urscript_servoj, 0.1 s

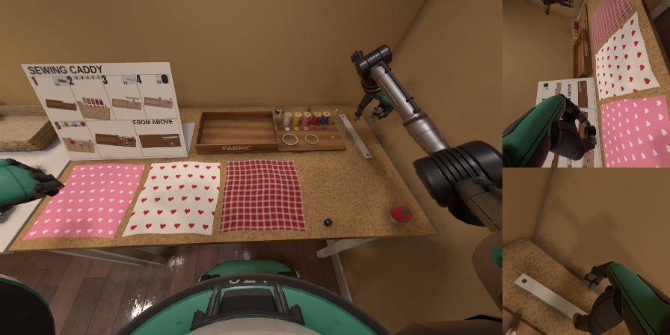R joints 63 33 -37 60 11 -102 88, 613 -444 897, -1 -1 -100, 6 -100 1, 47, tips 15 16 124, 24 78 125, 6 78 125, -10 40 66, -21 39 59. L joints -24 22 61 139 77 -87 -76, 308 433 963, 46 33 -82, -58 81 0, 6, tips 16 -32 124, 15 -62 125, 7 -45 65, -10 -42 58, -22 -41 53. Torso joints 254. Base. Camera 126 -3 1295, 57 -2 -82, -4 -100 0
servoj([1.0940, 0.5844, -0.6384, 1.0412, 0.1901, -1.7759, 1.5272]) # right
rq_move(131) # right
set_thumb([0.015, 0.016, 0.124]) # right
set_index([0.024, 0.078, 0.125]) # right
set_middle([0.006, 0.078, 0.125]) # right
set_ring([-0.010, 0.040, 0.066]) # right
set_little([-0.021, 0.039, 0.059]) # right
servoj([-0.4169, 0.3837, 1.0701, 2.4328, 1.3402, -1.5169, -1.3240]) # left
rq_move(239) # left
set_thumb([0.016, -0.032, 0.124]) # left
set_index([0.015, -0.062, 0.125]) # left
set_middle([0.007, -0.045, 0.065]) # left
set_ring([-0.010, -0.042, 0.058]) # left
set_little([-0.022, -0.041, 0.053]) # left
set_torso([0.254])
set_base([0.000, 0.000, 0.0000])

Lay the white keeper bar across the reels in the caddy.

servoj([1.0947, 0.5847, -0.6385, 1.0417, 0.1914, -1.7759, 1.5252]) # right
rq_move(128) # right
set_thumb([0.016, 0.015, 0.124]) # right
set_index([0.024, 0.080, 0.125]) # right
set_middle([0.006, 0.077, 0.125]) # right
rq_move(255) # left
set_thumb([0.016, -0.038, 0.122]) # left
set_index([0.016, -0.055, 0.124]) # left
set_base([0.000, 0.000, 0.0005])
